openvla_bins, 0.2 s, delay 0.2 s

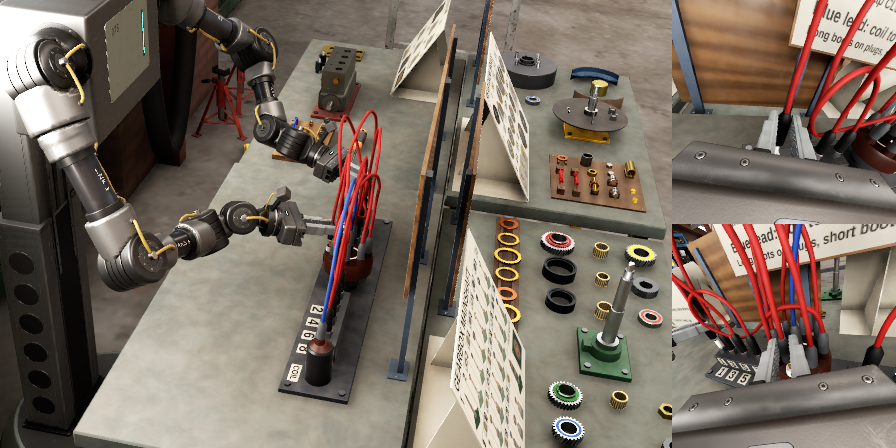R -14 7 1925, 93 10 35, 25 55 -80, 15. L 75 -109 2130, 87 45 -22, -43 47 -77, 17. Base. Camera 1219, 7 -84 -55

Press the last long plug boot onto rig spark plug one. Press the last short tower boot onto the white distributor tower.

128 135 132 128 128 128 1 127 137 134 128 128 128 0 128 128 128
